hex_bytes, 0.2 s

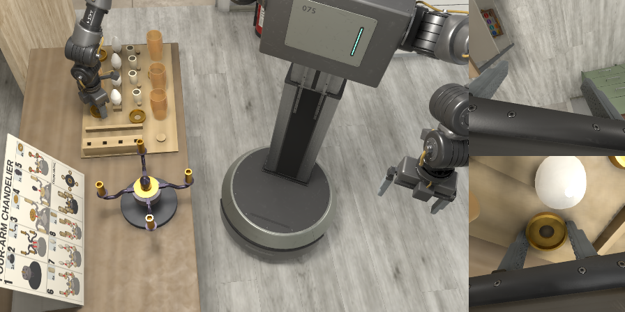R -387 1346 1012, 0 100 0, 70 0 -72, 57. L 448 924 480, 0 100 0, 94 0 -34, 110. Base. Camera 1369, 5 85 53, 100 -6 0

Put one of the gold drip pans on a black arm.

7FF7FF7618008008008CE800800800800800800000800800800
